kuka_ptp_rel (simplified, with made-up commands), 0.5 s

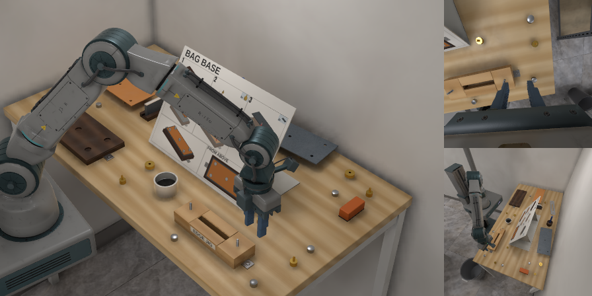R joints 34 35 -17 90 12 57 -54, 445 -399 126, 0 0 -100, -1 -100 0, 35. Torso joints 485. Base. Camera -254 -1243 1202, 46 64 -62, 81 -58 0

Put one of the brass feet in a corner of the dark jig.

PTP_REL {A1 2.22, A2 15.87, A3 2.05, A4 -18.43, A5 1.84, A6 2.44, A7 1.83}
